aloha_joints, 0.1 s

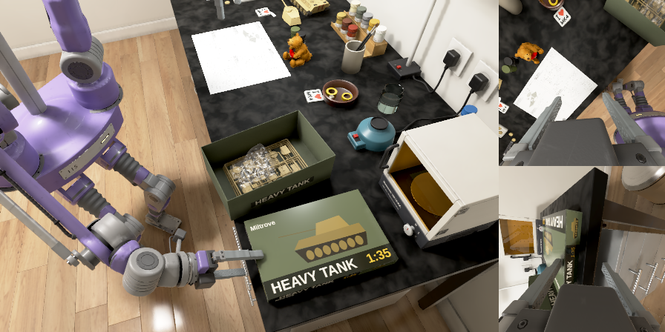R joints 7 43 124 60 52 11, 667 -108 761, 61 61 -51, -36 -36 -86, 80. L joints 37 1 74 6 82 -38, 326 427 1040, 0 0 -100, 0 -100 0, 80. Torso joints 204. Camera 834 -322 1501, -33 50 -80, 87 48 -5
[0.652, 0.020, 1.297, 0.110, 1.426, -0.660, 1.00, 0.127, 0.745, 2.163, 1.053, 0.916, 0.196, 1.00, 0.204]

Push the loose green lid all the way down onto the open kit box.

[0.650, 0.020, 1.296, 0.109, 1.426, -0.658, 1.00, 0.140, 0.771, 2.207, 1.121, 0.919, 0.151, 0.99, 0.204]
